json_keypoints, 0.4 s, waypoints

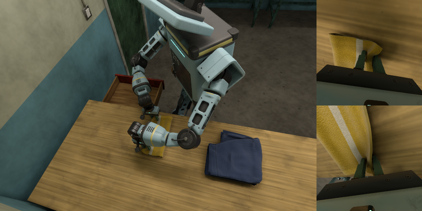R 308 70 818, -17 13 -98, 75 -62 -21, 21. L 435 251 818, -12 16 -98, 75 -63 -20, 22. Base. Camera 443 746 1893, -15 -58 -80, -93 37 -10
{"right": {"points": [328.7, 54.9, 935.6, 292.7, 83.2, 822.7, 323.7, 57.6, 813.9]}, "left": {"points": [450.4, 231.5, 935.7, 451.1, 238.1, 814.1, 419.6, 264.2, 822.5]}, "base": [0.0, 0.0, 0.000]}

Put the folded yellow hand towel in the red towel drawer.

{"right": {"points": [323.3, 59.8, 934.9, 292.7, 83.1, 820.4, 313.3, 65.9, 814.7]}, "left": {"points": [444.3, 237.3, 934.7, 440.1, 248.0, 814.4, 418.8, 265.6, 820.1]}}
